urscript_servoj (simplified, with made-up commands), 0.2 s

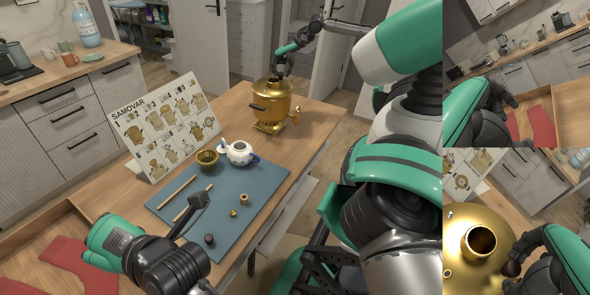R joints 134 87 -118 104 89 -63 9, 500 -416 245, -1 0 -100, 99 16 -1, 29, tips 15 24 124, 23 68 125, 7 69 125, -10 40 66, -22 40 59. L joints 108 125 -93 132 71 -37 33, 413 455 280, 49 -10 -86, -85 -25 -46, 32, tips 16 -14 124, 15 -79 126, 6 -44 74, -10 -40 66, -21 -39 60. Torso joints 265. Base. Camera 95 520 699, 48 -59 -65, -80 -59 -6
right: servoj([2.3353, 1.5117, -2.0550, 1.8073, 1.5541, -1.1012, 0.1501])
right: rq_move(177)
right: set_thumb([0.015, 0.024, 0.124])
right: set_index([0.023, 0.068, 0.125])
right: set_middle([0.007, 0.069, 0.125])
right: set_ring([-0.010, 0.040, 0.066])
right: set_little([-0.022, 0.040, 0.059])
left: servoj([1.8935, 2.1767, -1.6185, 2.3115, 1.2424, -0.6433, 0.5825])
left: rq_move(170)
left: set_thumb([0.016, -0.014, 0.124])
left: set_index([0.015, -0.079, 0.126])
left: set_middle([0.006, -0.044, 0.074])
left: set_ring([-0.010, -0.040, 0.066])
left: set_little([-0.021, -0.039, 0.060])
set_torso([0.265])
set_base([0.000, 0.000, 0.0000])

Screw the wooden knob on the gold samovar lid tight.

right: servoj([2.2558, 1.4361, -2.0201, 1.5865, 1.9739, -1.1385, -0.5483])
right: set_index([0.024, 0.068, 0.125])
right: set_ring([-0.010, 0.041, 0.066])
right: set_little([-0.021, 0.040, 0.059])
left: servoj([1.8933, 2.1755, -1.6191, 2.3104, 1.2413, -0.6433, 0.5832])
left: rq_move(169)
left: set_ring([-0.010, -0.040, 0.065])
left: set_little([-0.021, -0.039, 0.059])
set_base([0.000, 0.000, -0.0002])
